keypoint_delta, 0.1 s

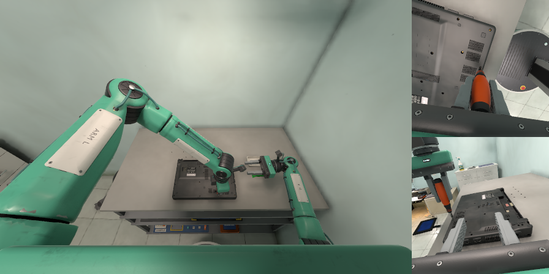R 226 644 390, -99 12 -1, -1 0 100, 50. L 64 643 277, 0 100 0, 11 0 -99, 26. Base. Head 0 46. Camera 762, 0 72 69, 100 0 0

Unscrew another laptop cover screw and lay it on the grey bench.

R500500500 L500505500504499528495499471 B500500500
